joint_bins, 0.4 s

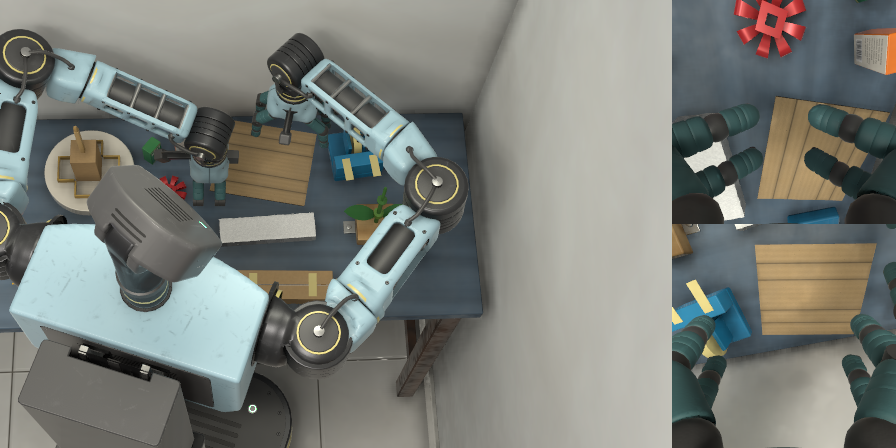R joints 93 27 -95 92 -87 86 146, 484 -77 942, -1 0 -100, -14 99 0, 102, tips 19 -60 131, 19 58 131, -19 58 131, -19 -58 131. L joints 92 21 -112 109 -101 74 109, 393 44 841, 8 7 -99, 94 32 10, 30, tips 19 23 109, 19 -23 109, -19 -23 109, -19 23 109. Torso joints 684. Base. Camera -336 -277 2667, 36 4 -93, 29 -96 7

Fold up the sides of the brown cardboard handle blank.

103 97 118 80 114 106 114 237 128 128 128 128 128 128 128 128 128 128 128 128 126 127 127 126 125 126 128 69 128 128 128 128 128 128 128 128 128 128 128 128 128 128 128 128
